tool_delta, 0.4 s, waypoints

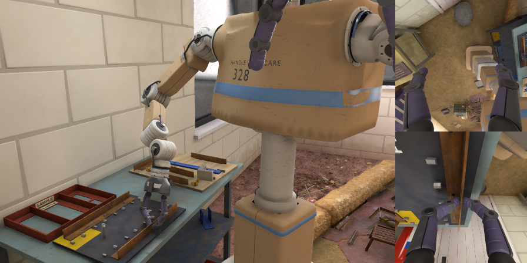R -150 513 830, -15 93 -33, 89 -2 -46, 1, tips 0 -9 145, 0 9 146. L 116 3 297, 0 100 0, -64 0 77, 126, tips 0 75 146, 0 -74 147. Base. Camera 1391, 0 25 97, 100 1 0

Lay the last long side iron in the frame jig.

R496500487500500500513t500494501i500506500 L500500500 B500500500
